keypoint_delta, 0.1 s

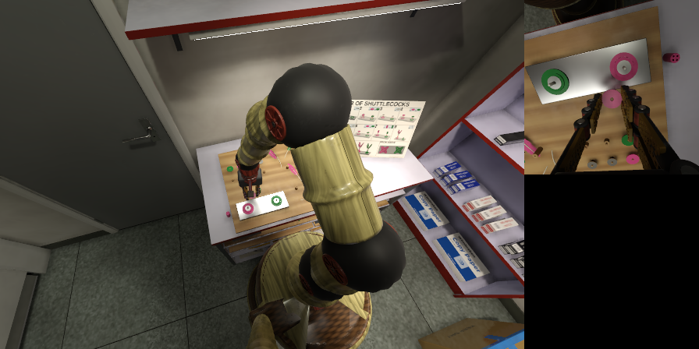R -44 818 398, 1 100 1, -99 1 -11, 32. Camera 902, 0 85 52, 100 0 0

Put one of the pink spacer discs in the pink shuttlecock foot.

R486502460490499497505499499
